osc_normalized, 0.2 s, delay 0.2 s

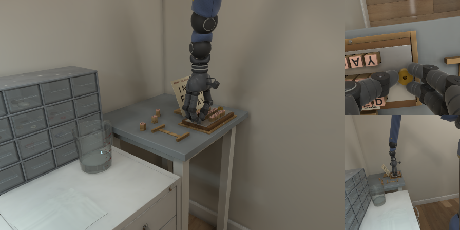R 16 -905 45, -1 0 -100, 94 33 -1, 11, tips 0 -17 176, 15 16 178, -15 17 178. Base. Camera 445 -89 409, -34 -87 -36, -93 37 -1

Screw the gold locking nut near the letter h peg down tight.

[-0.003, 0.007, -0.002, -0.012, 0.006, -0.612, 1.00, 0.000, 0.000, 0.000, 0.000, 0.000, 0.000, 0.000, 0.000, 0.000, 0.000, 0.000, 0.000]
